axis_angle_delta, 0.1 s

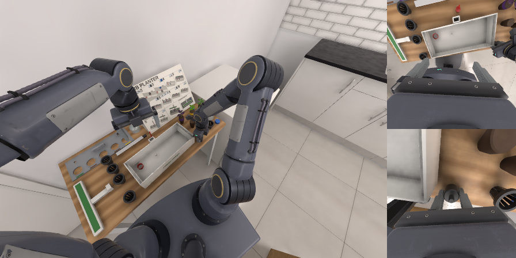R 388 -292 23, 0 0 -100, 53 -85 0, 36. L 377 -15 315, 0 0 -100, 0 -100 0, 110. Base. Camera 36 -38 710, 51 -30 -81, -50 -86 0

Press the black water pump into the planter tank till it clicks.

right position: 0.0 0.0 0.0; gripper: 2.5
left position: 0.0 0.0 0.0
base: 0.0 0.0 0.0
